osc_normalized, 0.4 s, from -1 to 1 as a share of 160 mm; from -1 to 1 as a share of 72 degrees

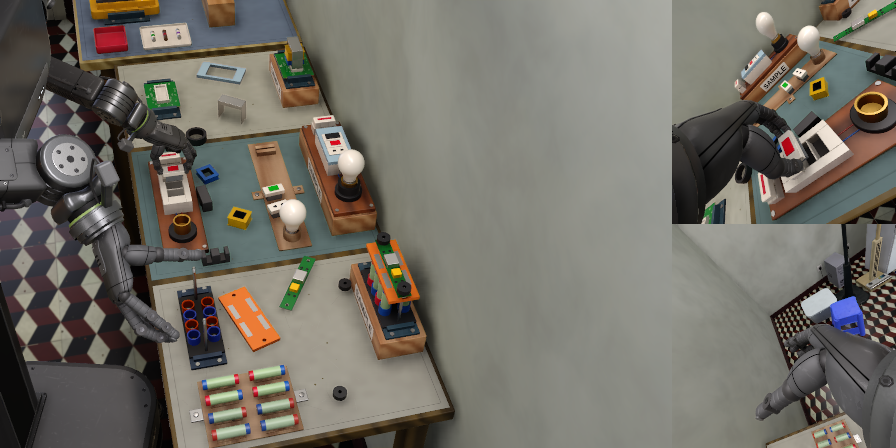R 424 -430 529, 92 0 -39, -19 -88 -44, 81, tips 13 -10 103, 18 89 104, 3 90 105, -11 90 102, -24 88 86. L 283 271 89, 1 0 -100, -96 -27 -1, 38, tips 13 -13 104, 20 -64 105, 6 -64 105, -9 -36 47, -18 -35 42. Base. Camera 565 -1099 1339, 3 70 -71, 100 2 6

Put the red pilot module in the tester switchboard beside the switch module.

[0.002, 0.001, 0.000, 0.000, 0.000, 0.000, -1.00, 0.000, 0.000, 0.000, 0.000, 0.000, 0.000, 0.000, 0.000, 0.000, 0.000, 0.000, 0.000, 0.000, 0.000, 0.000, 0.002, 0.004, -0.046, 0.000, 0.000, 0.000, 0.42, 0.000, 0.000, 0.000, 0.000, 0.000, 0.000, 0.000, 0.000, 0.000, 0.000, 0.000, 0.000, 0.000, 0.000, 0.000, 0.000, 0.000, 0.000]
